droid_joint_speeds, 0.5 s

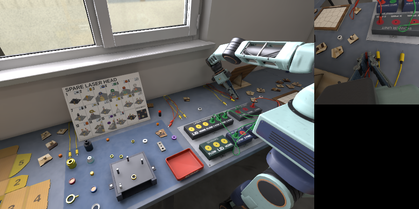R joints -2 95 -49 39 24 90 134, 495 -236 20, -63 -29 -72, -41 91 -1, 10. Torso joints 453. Base. Camera -118 592 587, 76 -32 -57, -41 -91 -4

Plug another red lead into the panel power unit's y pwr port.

[-0.09, -0.09, 0.00, 0.23, -0.01, -0.09, -0.07, 1.00, 0.000, 0.000, 0.000, 0.000]
